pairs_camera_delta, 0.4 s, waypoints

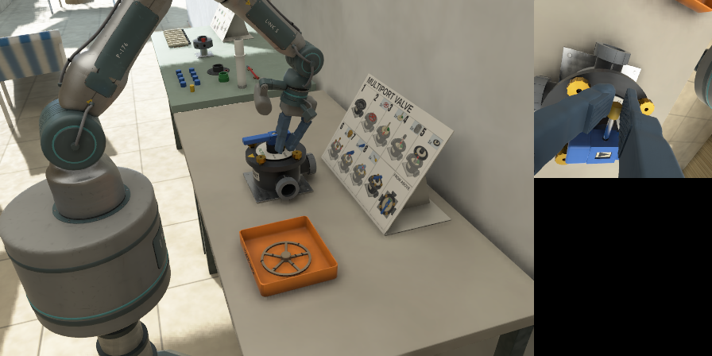R 39 -82 1247, -21 85 48, -93 -2 -37, 11. Base. Camera 749, -5 -85 -53

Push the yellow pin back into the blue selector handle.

position x=-2 y=-3 z=+6 rotation rx=+0.0 ry=+0.4 rz=+0.3 grip=-3 | base forward=+0 left=+0 turn_left=+0.0
